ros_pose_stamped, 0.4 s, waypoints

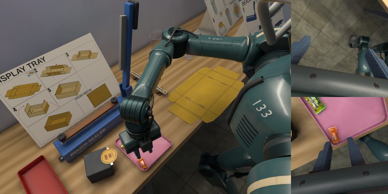R 393 98 74, 0 0 -100, -70 -72 0, 31. L 348 423 169, 0 0 -100, 0 -100 0, 110. Base. Camera 244 371 630, 28 -65 -71, -95 -30 -9
right_pose: {position: {x: 0.3929, y: 0.0983, z: 0.0737}, orientation: {x: 0.926, y: -0.377, z: 0.000, w: 0.002}}
right_gripper: {position: 0.0314}
left_pose: {position: {x: 0.3484, y: 0.4231, z: 0.1687}, orientation: {x: -1.000, y: 0.000, z: 0.000, w: 0.000}}
left_gripper: {position: 0.1100}
base: {forward: 0.0000, left: 0.0000, turn_left: 0.000}

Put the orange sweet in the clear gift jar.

right_pose: {position: {x: 0.3873, y: 0.0922, z: 0.0232}, orientation: {x: 0.926, y: -0.377, z: 0.001, w: -0.001}}
left_pose: {position: {x: 0.3484, y: 0.4229, z: 0.1688}, orientation: {x: -1.000, y: 0.000, z: 0.000, w: 0.000}}
